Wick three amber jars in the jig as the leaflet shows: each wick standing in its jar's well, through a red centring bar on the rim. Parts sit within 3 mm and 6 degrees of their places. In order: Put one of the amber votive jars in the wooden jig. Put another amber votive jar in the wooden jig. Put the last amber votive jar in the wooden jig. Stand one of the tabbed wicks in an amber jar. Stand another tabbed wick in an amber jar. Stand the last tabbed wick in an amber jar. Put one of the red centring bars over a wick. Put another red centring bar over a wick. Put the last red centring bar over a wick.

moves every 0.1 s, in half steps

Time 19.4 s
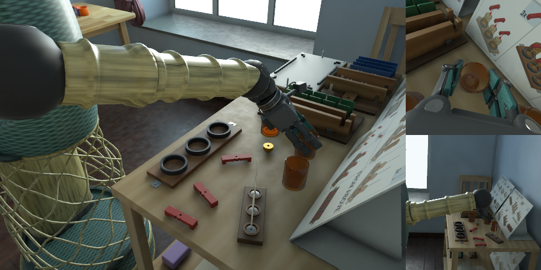C536 R564620420566575500500500400053e446536341

R497484501
R493466501
R472450503
R446446504
R419456506
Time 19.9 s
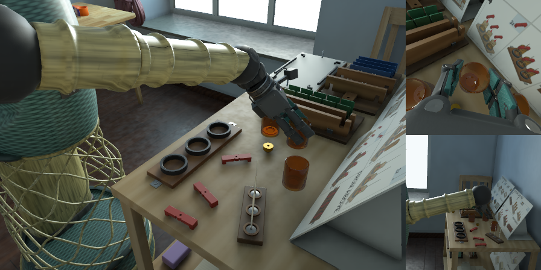C536 R556610420567575500500500400053e441529338

R405470506500498500500
R398484507
R398492507
R396498508499498502500
R396500508e458492466
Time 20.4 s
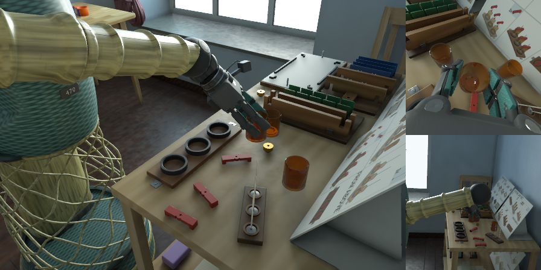C536 R529607422567574501502500400053e429523329

R394502508501498503500
R396504508
R396506508
R400508508
R412510505499498502500
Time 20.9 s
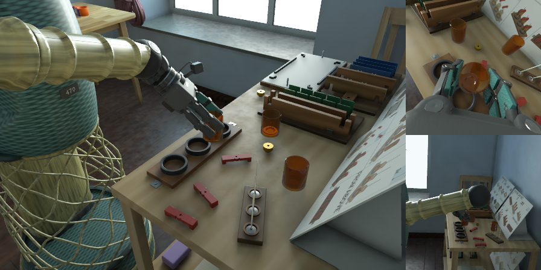C536 R501608424567574502502500400053e418522321

R432510505
R456510505
R479510504
R493508501
hold
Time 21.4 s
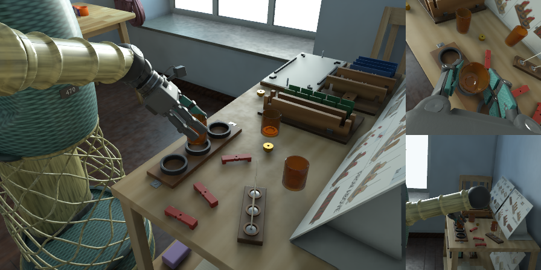C536 R493610425566575502503500400053e416522319

hold
hold
R499512502
R501526503
R501528503
R499524502
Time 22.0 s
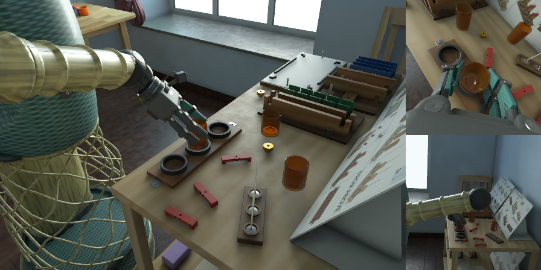C536 R493615425566575502503500400053e418525319

R497516501
R500510500
R500506500
hold
hold
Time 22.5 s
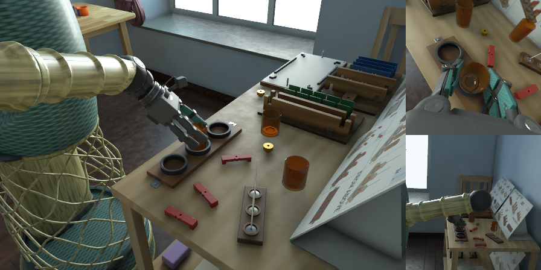C536 R493617425566575502503500400053e419527319

R500500500500500500516
hold
hold
hold
hold
hold
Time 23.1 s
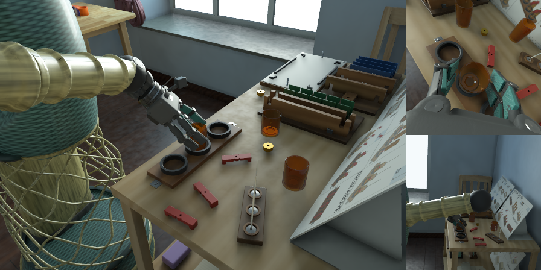C536 R493617425566575502503500400069e419527319

R499478502
R501454503
R508436506
R524432511500500500504
R554446522500498500500e513468525
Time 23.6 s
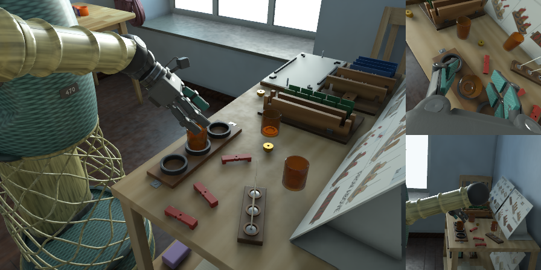C536 R497604426566575502503500400073e416518321

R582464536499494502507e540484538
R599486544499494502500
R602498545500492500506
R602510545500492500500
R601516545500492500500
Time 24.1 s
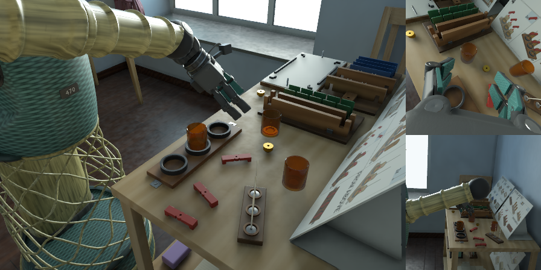C536 R523602438565576506509500400084e431517334

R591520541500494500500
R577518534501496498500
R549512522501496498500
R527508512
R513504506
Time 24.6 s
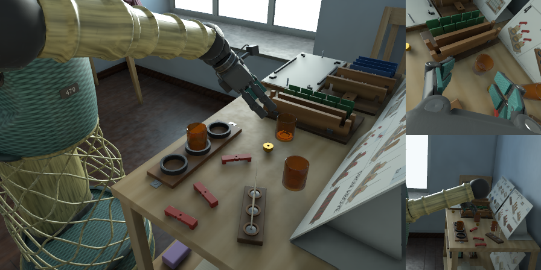C536 R538606445564576508513500401084e442522343

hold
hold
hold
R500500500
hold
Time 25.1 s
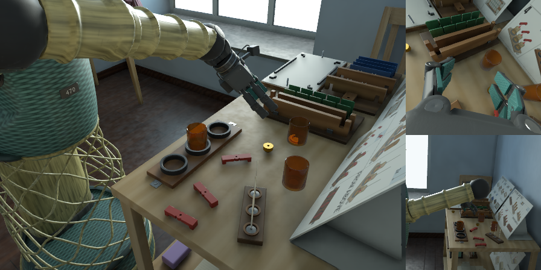C536 R538606445564576508513500401084e442522343

R509500495
R522500486500502500500
R539500476501504498500
R557500466499506497500
R560500463499508497500
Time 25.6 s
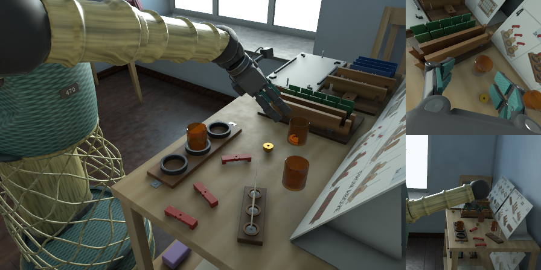C536 R548606439565575506509500400084e443523344

R551500470
R533500480501504498500
R518498488
R509500495
hold
